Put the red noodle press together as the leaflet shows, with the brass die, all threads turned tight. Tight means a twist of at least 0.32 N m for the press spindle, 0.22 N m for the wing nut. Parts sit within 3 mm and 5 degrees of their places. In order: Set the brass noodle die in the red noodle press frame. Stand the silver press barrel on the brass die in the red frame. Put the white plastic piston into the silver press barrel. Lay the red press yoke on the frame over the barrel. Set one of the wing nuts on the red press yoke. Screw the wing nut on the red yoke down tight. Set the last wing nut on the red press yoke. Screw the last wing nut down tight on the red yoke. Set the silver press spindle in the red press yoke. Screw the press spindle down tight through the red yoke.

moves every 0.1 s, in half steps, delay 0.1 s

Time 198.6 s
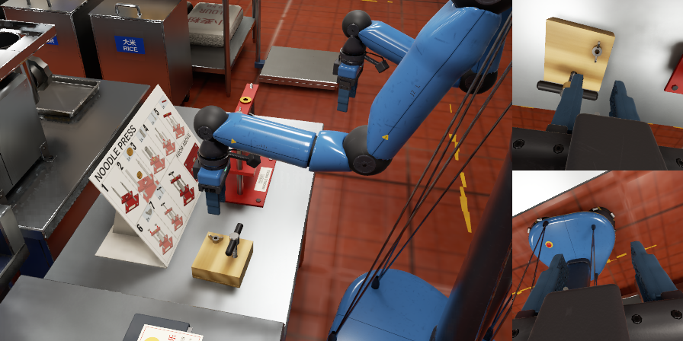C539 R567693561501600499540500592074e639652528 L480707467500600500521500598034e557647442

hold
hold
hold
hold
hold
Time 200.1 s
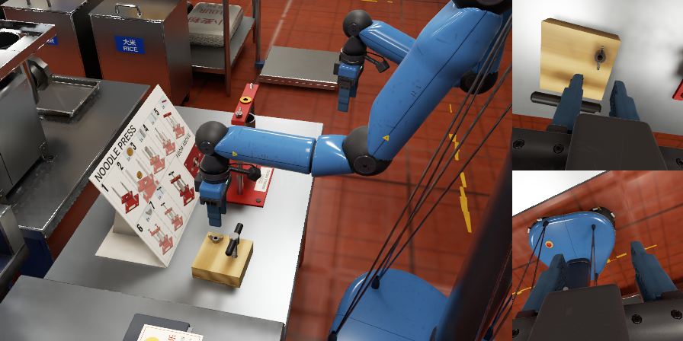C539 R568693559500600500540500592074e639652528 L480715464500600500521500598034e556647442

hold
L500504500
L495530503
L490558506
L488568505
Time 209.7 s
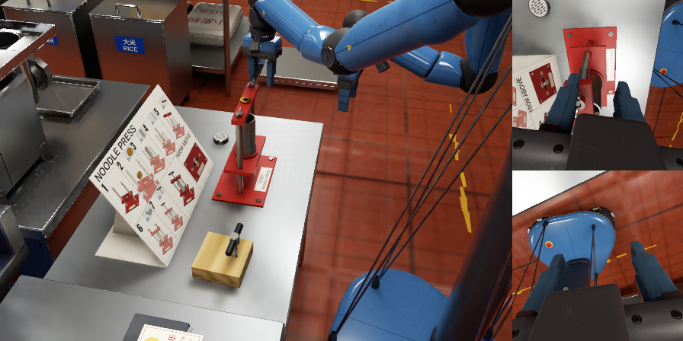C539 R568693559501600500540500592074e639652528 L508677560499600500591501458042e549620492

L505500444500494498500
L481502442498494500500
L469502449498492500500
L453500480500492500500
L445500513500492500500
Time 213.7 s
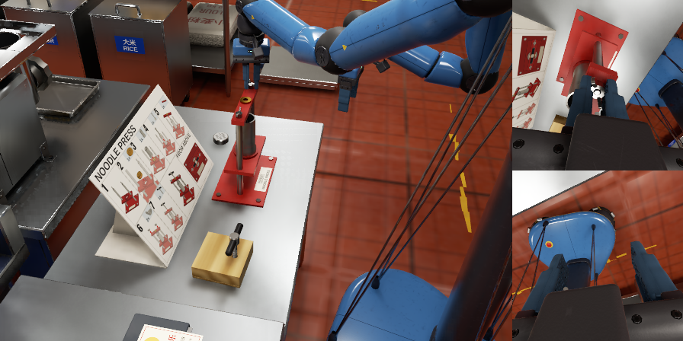C539 R568693559500600500540500592074e639652528 L499678556500600500600500495016e545619491

L500498500500564500500
L498498500500562500500
L498498500500558500500
L498498500500538500500
hold
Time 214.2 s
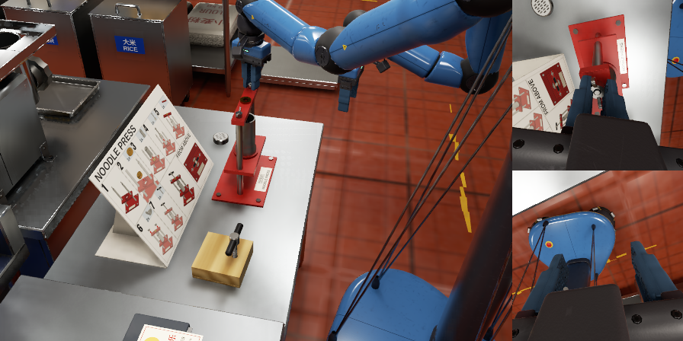C539 R568693559500600500540500592074e639652528 L499678556500600500582500442016e545619491

hold
L500498500500504500518
hold
hold
hold
hold
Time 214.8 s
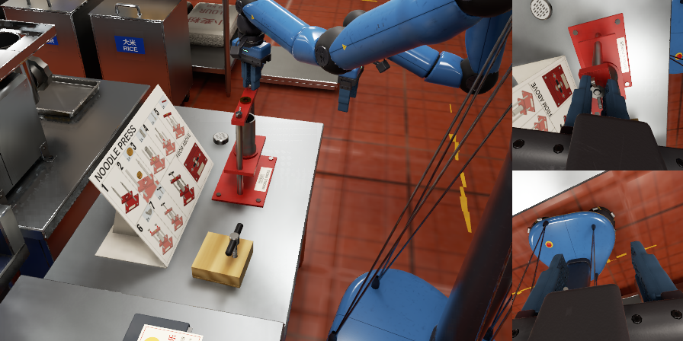C539 R568693559500600500540500592074e639652528 L499678557500600500581500441024e545619491

L500500498
hold
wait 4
L502500499
hold
hold
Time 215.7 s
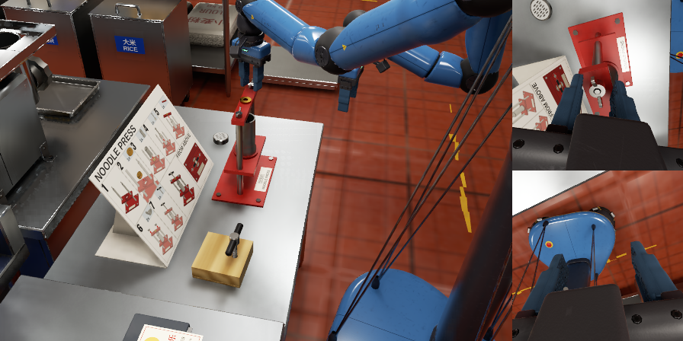C539 R568693559500600500540500592074e639652528 L499678556500600500580500440034e545619491

hold
L496482481501496502500
L491466459503492503500
L488464431503490503500
L483470407503488503511
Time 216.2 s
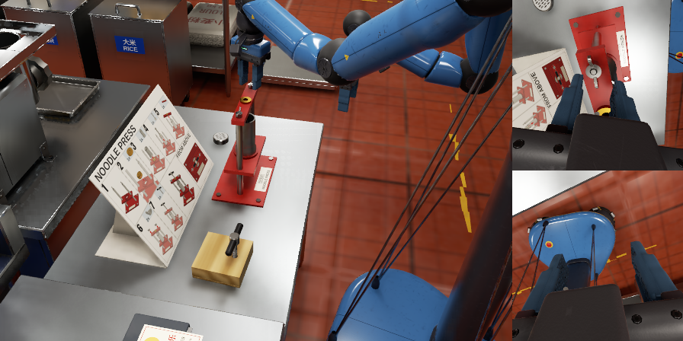C539 R568693559500600500540500592074e639652528 L498672548498600502583503445034e547626484

L479478390503488505500
L477486381503488505500
L476496379503486505500
L474508378503486503500
L478526379502488500500
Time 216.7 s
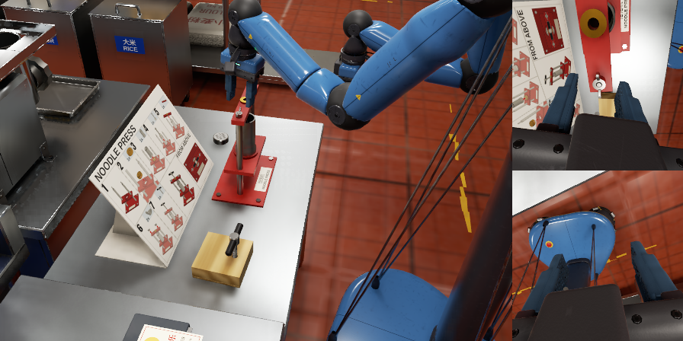C539 R568693559500600500540500592074e639652528 L491670516494600506589508456045e551640464

L483542383499490498500
L492558387495490495500
L499566393495490495500
L503572396495490497500
L504574398495492497500
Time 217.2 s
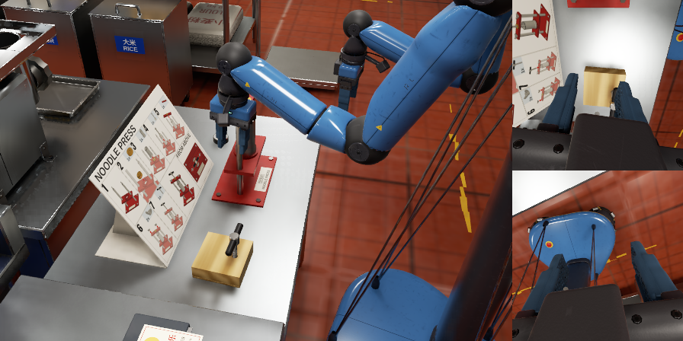C539 R568693559500600500540500592074e639652528 L489684488497600504593504464045e557646450

L506574401497492497500
L506574401497490497500
L505572402497490497500
L505568411498492500500
L502554431498494500500
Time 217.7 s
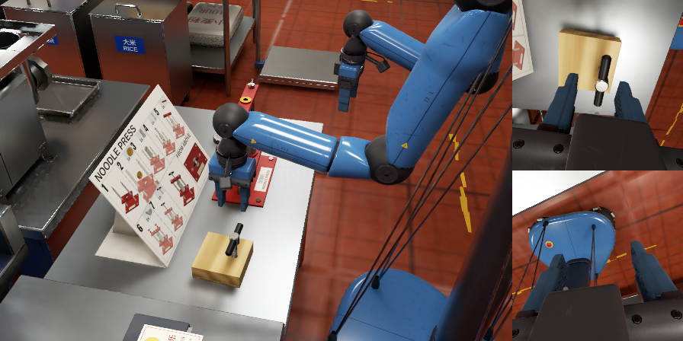C539 R568693559500600500540500592074e639652528 L490705460500600501596500472045e566650439

L502536451
L502518474
hold
hold
hold
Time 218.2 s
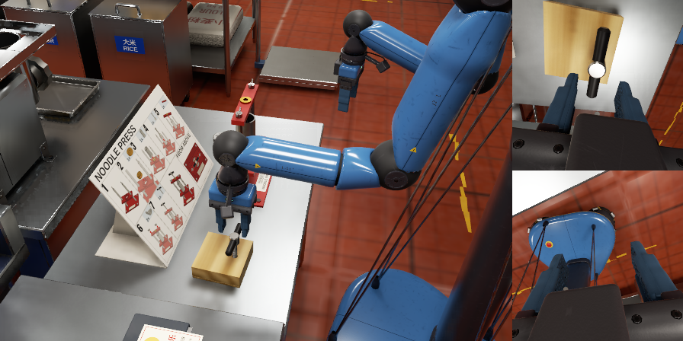C539 R568693559500600500540500592074e639652528 L490712451500600500596500473045e569651437

L500500500500498500500
hold
L499514504
L499538514
L501556515
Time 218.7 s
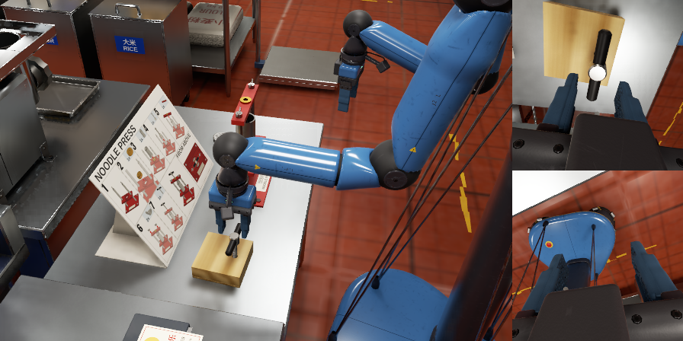C539 R568693559500600500540500592074e639652528 L490716452500600500597500474045e568651437

L500566508
L500562502
L500550500
L500532498
hold
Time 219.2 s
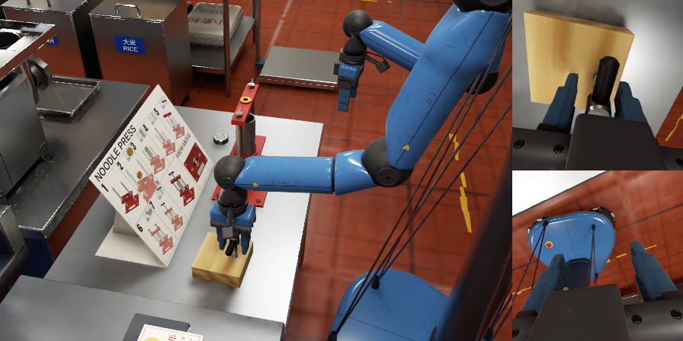C539 R568693559500600500540500592074e639652528 L490730453500600500597500474045e566650438

hold
L502498500500500500460
L502500500500500500460
L500500500500500500460
hold
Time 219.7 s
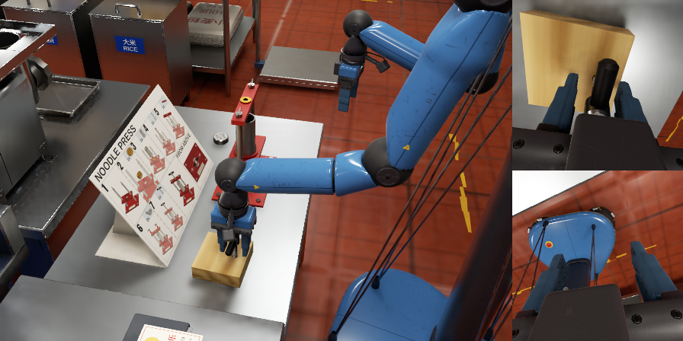C539 R568693559500600500540500592074e639652528 L490731453500600500597500474045e566650438

L500500500500500500460
L500500500500500500472
hold
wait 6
L498500501
hold
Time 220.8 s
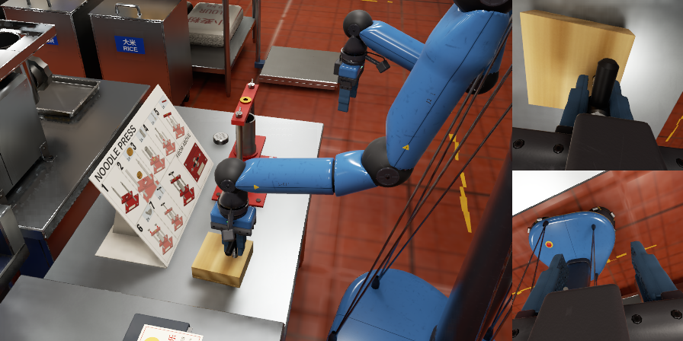C539 R568693559500600500540500592074e639652528 L490731453500600500597500474023e565650438

hold
L500500500
L500496500
L500476500
L500456500
L500452500
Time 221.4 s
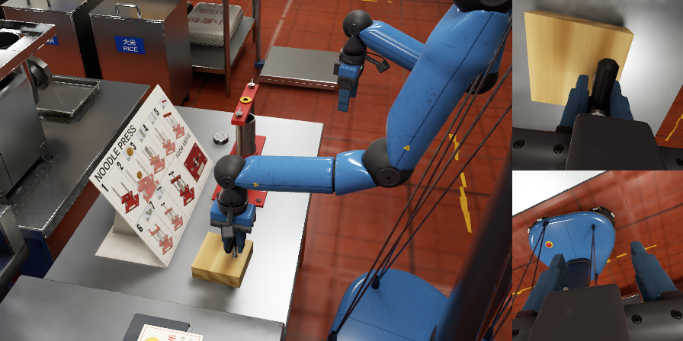C539 R568693559501600500540500592074e639652528 L490727453500600500597500474023e566650438

L500460500
L500476500
hold
L500498500
hold
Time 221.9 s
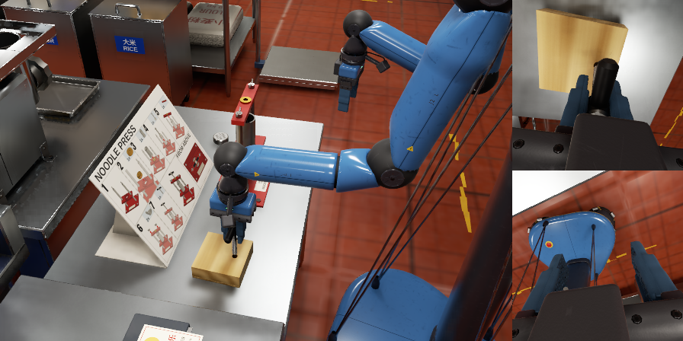C539 R568693559500600500540500592074e639652528 L490721453500600500597500474023e568650437

R500498500
R500490500e500490500 L500490500e502492500
R500478500e500478500 L500476500e502478500
R502474500e500472500 L500472500e502472500
R502480500e500478500 L500480500e502478500
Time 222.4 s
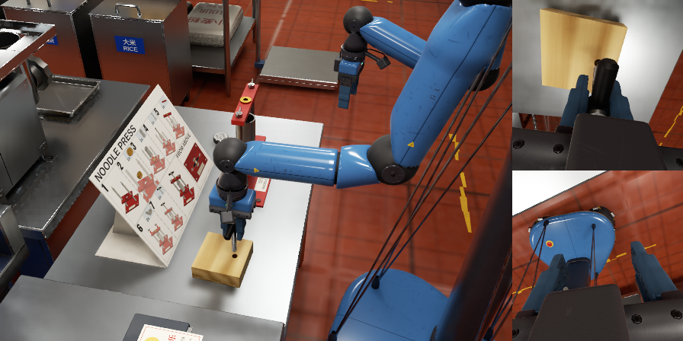C539 R568689559500600500540500592074e639650528 L490717453500600500597500474023e568648437

hold
L500498500
hold
hold
hold
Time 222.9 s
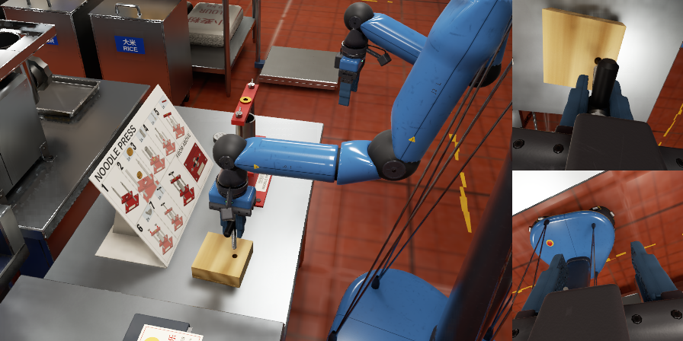C539 R568688559501600500540500592074e639647528 L490716453500600500597500474023e568645437

L509476529
L518454560
L525440582502498500500
L529434593
L530430598502498500500
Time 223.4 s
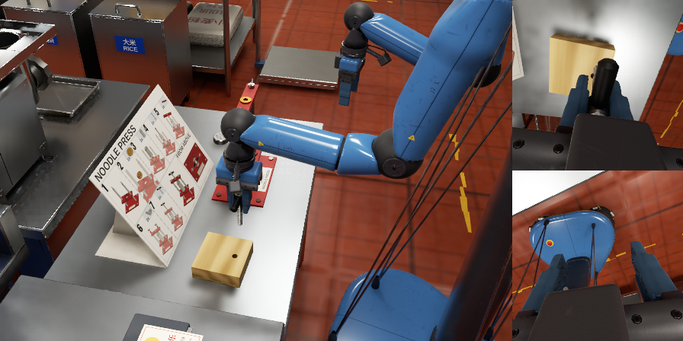C539 R568688559501600500540500592074e639647528 L494705467499600501597501475023e570646439

L530430598502498500500
L528430597502498499500
L527428599504498499500
L527428601506498501500
L524430603506498501500
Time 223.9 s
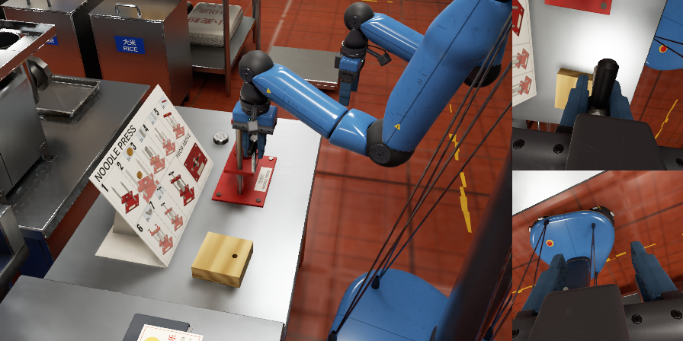C539 R568688559501600500540500592074e639647528 L502686495498600503597502477023e567645446

L520430604506498501500
L514432604508498502500
L504434604508498502500
L492438601506496501500
L475448587500498500500
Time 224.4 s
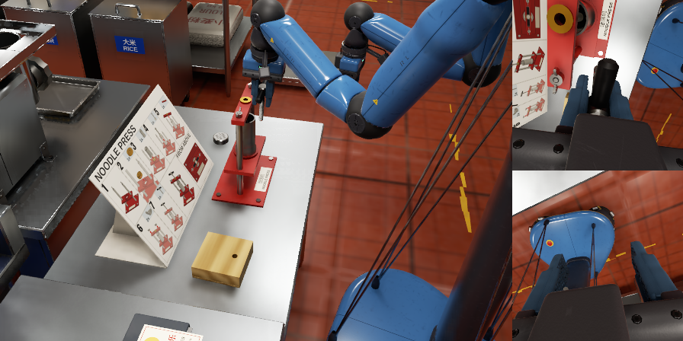C539 R568688559500600500540500592074e639647528 L506667523496600508598506479023e560639462

L459462566495498497500
L454480546491498496500
L459492531489500495500
L476496515492500498500
hold
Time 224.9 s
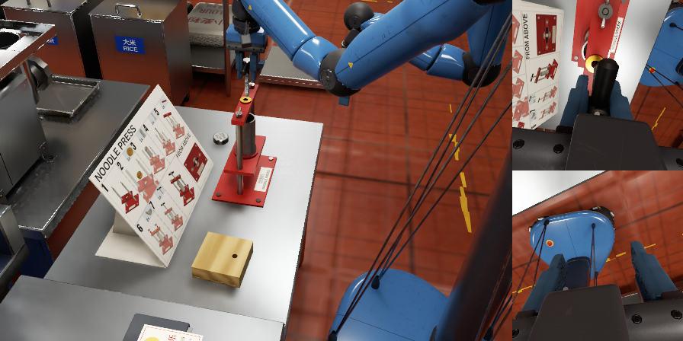C539 R568688559501600500540500592074e639647528 L496661538500600501598500480023e547625479

L502498499500500500500
L502498499
hold
hold
L500510500
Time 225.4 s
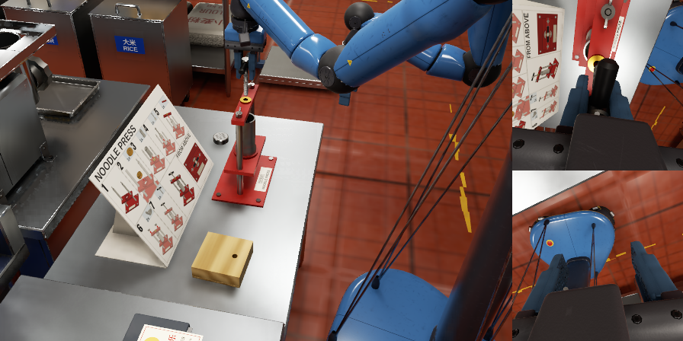C539 R568688559500600500540500592074e639647528 L496661538500600500598500481023e546624480

L500520498
L500520498
L502514500
L502506500
hold
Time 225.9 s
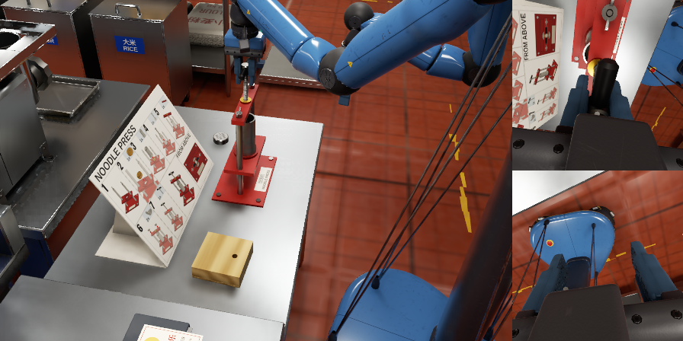C539 R568688559500600500540500592074e639647528 L496664538500600500598500481023e547624479

R500500500
hold
L502504500500508500500
L502504500500544500500
L502504500500582500500
L502504500500600500500
L502504500500604500500
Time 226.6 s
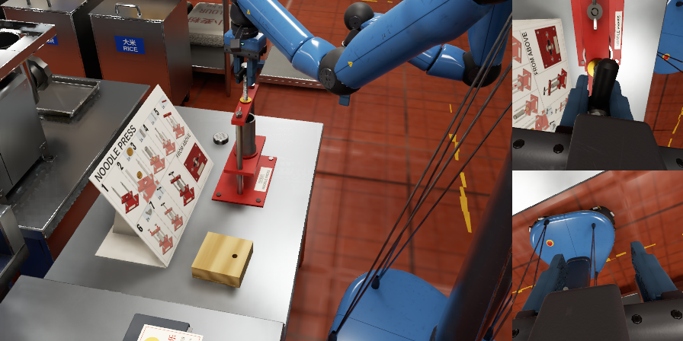C539 R568688559500600500540500592074e639647528 L496665538500600500582500442023e547624479

L502504500500604500500
L502506500500598500540
L502506500500562500540
L502504500500522500540
L502504500500504500540
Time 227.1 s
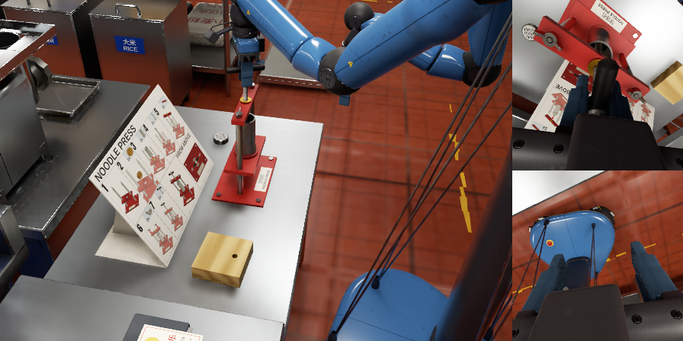C539 R568688559500600500540500592074e639647528 L496665538500600500520500402024e547624479

L500500500500500500540
L500500500500500500530
hold
hold
L493500502
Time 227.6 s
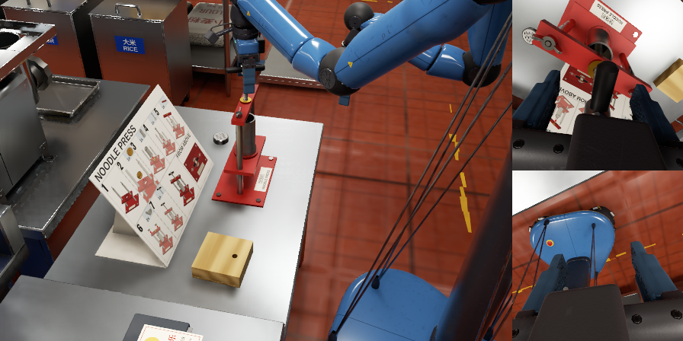C539 R568688559500600500540500592074e639647528 L496665538500600500519500402083e547625479

L461506517500496500500
L432512535500492500500
L441508556500492500500
L467502568500492502500
L507498565501492502500
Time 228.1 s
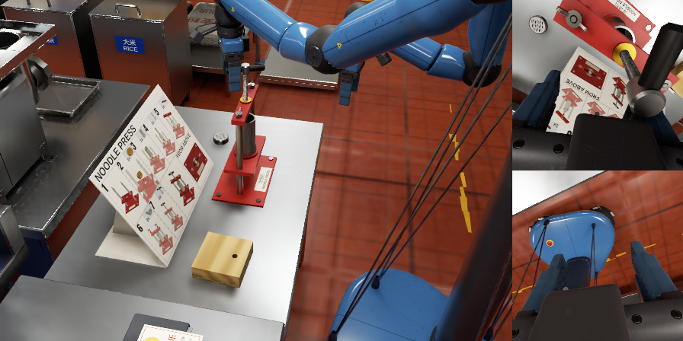C539 R568688559500600500540500592074e639647528 L484668547501600500524499403083e537608490

L543496552502492500500
L567498531500492500500
L578498511500492502500
L562500472500490502500
L538500437500490500500
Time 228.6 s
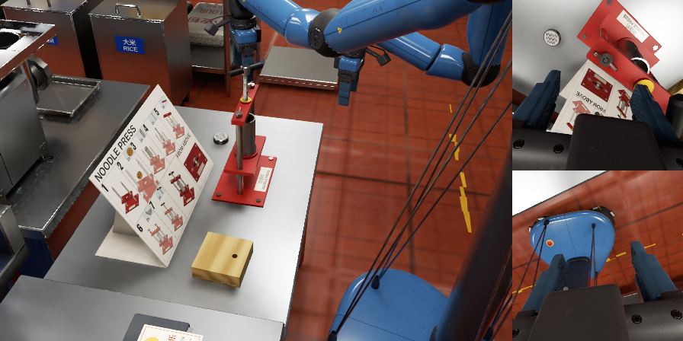C539 R568688559501600500540500592074e639647528 L498667556499600500531500405083e546616490

L497500427499490498500
L459502439500492498500
L458500461500494500500
L480502483
hold
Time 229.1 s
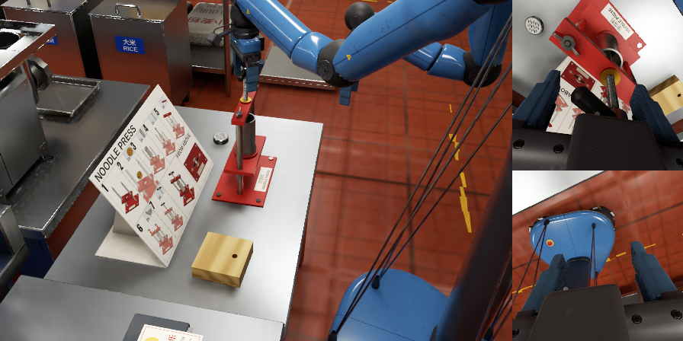C539 R568688559500600500540500592074e639647528 L494667542500600500538500407083e545622482

hold
L466498496500498500500
L435498497500494500500
L433500521500492500500
L450500552500494500500
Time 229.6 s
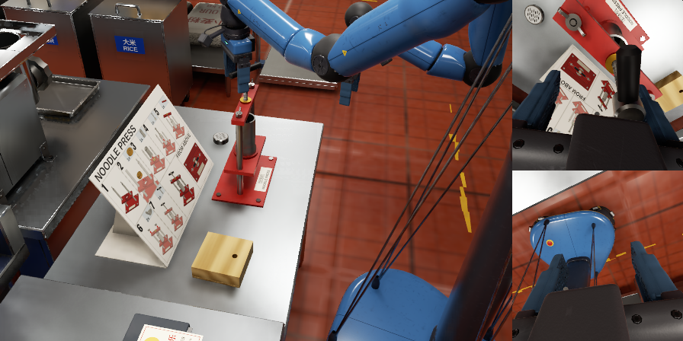C539 R568687559500600500540500592074e639647528 L486667542500600500541500409084e538614485

L489498563500494500500
L533496559500492500500
L561498544500492500500
L574496526502492500500
L567498485500490502500
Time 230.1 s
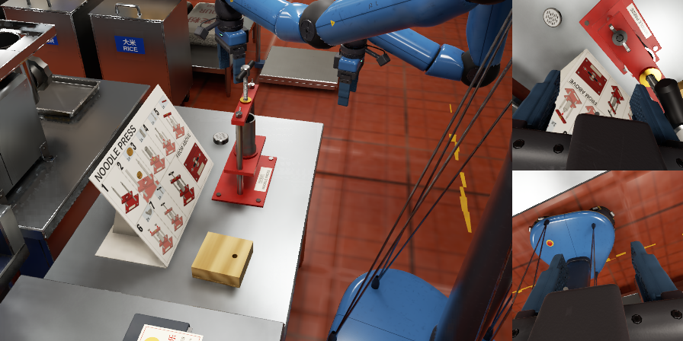C539 R567688559501600500540500592074e639647528 L490667556500600500547500412083e541609493

L551500444500490500500
L512502427500490498500
L470502429500490500500
L441502447498492500500
L427502464498492500500
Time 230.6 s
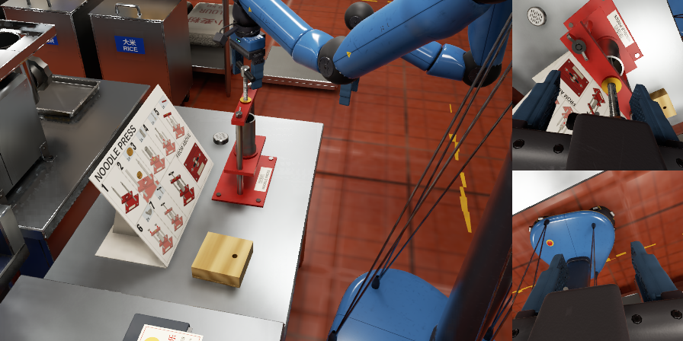C539 R568688559500600500540500592074e639647528 L495667544499600501554501416083e546621483

L430500500500492500500
L441500539500494500500
L473498559500494500500
L515496563500492500500
L546498556500492500500
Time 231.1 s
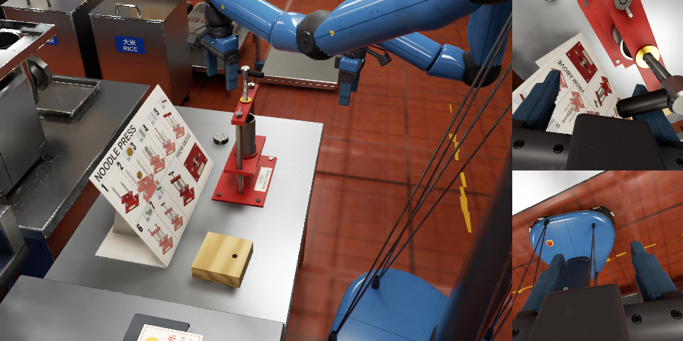C539 R568688559501600500540500592074e639647528 L481668548500600500561499421083e535605491

L563498544502492500500
L568500508500490502500
L562500466500490502500
L535500439500492500500
L495500427500492498500
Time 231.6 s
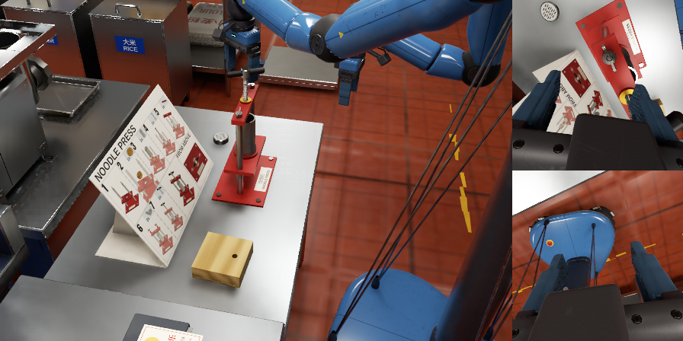C539 R568688560500600500540500592074e639647528 L496668551499600500567501426083e545618486

L459500430500492498500
L438502444498492500500
L432502475498492500500
L432500518500492500500
L453498548500492500500
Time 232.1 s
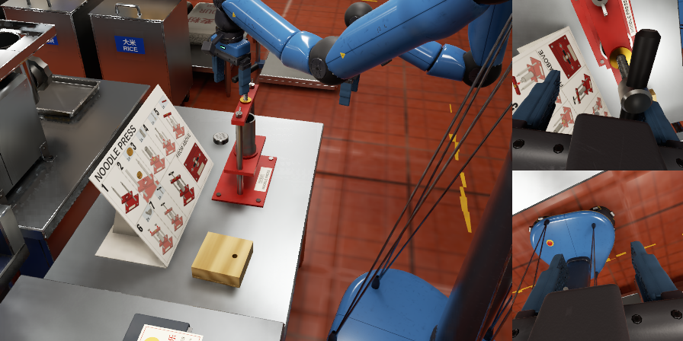C539 R568687559500600500540500592074e639647528 L485668538500600500572500431083e540618482

L491496564500492500500
L528498564500492502500
L552498558501492502500
L562498532502492500500
L564498489500492500500
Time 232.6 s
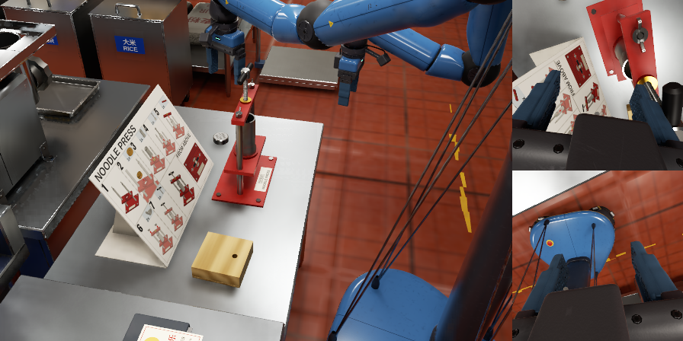C539 R567688559501600500540500592074e639647528 L484668553500600500577500437083e536605492

L553500453500492500500
L519502431500490500500
L483502424500490498500
L457500432499492498500
L440500452498492500500
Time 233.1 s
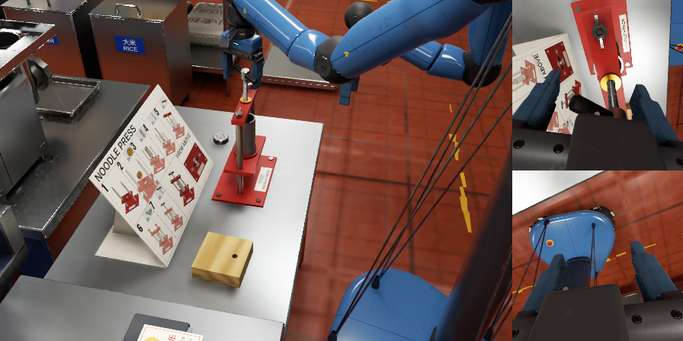C539 R568688559500600500540500592074e639647528 L491668540500600500583500444083e543621480

L430500493500492500500
L437500532500492500500
L469498558500492500500
L508498570500492500500
L535498566501492502500
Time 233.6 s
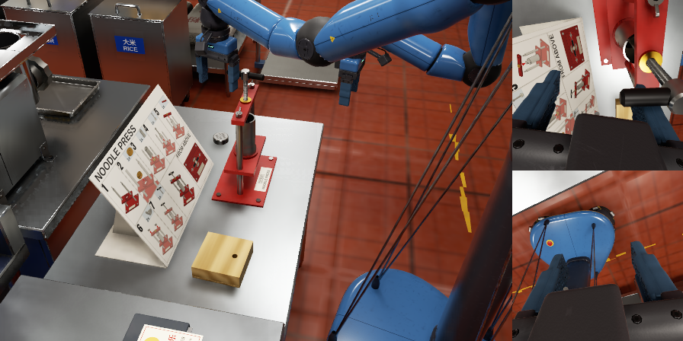C539 R568688559501600500540500592074e639647528 L478668544500600499587499451083e534606489

L552498550501492502500
L566498510500492500500
L566498473500492500500
L541500442500490500500
L507502428500490498500
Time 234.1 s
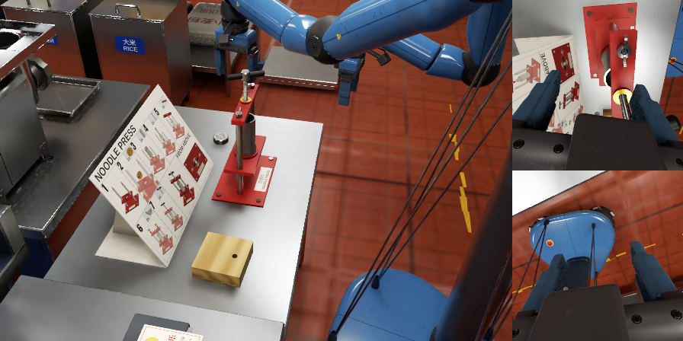C539 R568688560501600500540500592074e639647528 L491668550499600500590500456083e542615488

L494502449
hold
L499500498
hold
L502500500500496502487
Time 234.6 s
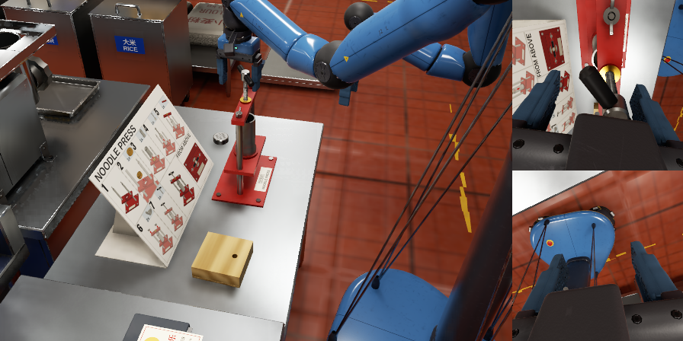C539 R568688559500600500540500592074e639647528 L492668540500600500592500461083e544622481

L514500493500468502500
L528500488500436500467
L521500491500422500500
L507498496500428500460
L500498500500456500460
